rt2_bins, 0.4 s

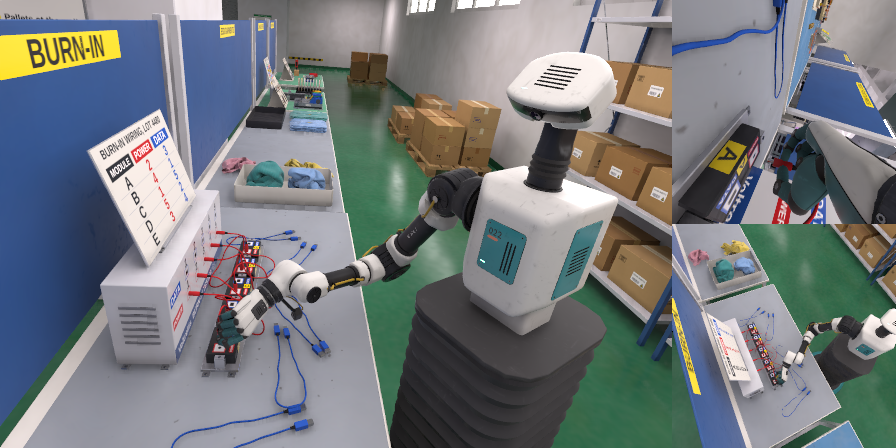R 523 -379 934, 77 -45 -45, 51 86 2, 1, tips 17 34 107, 20 55 109, 7 46 62, -10 43 55, -22 42 51. Base. Camera 734 375 1619, -52 -73 -44, -84 54 8

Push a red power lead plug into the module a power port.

0 130 126 123 127 128 129 255 128 128 128 128 128 128 128 128 128 128 128 128 128 128 128 128 128 128
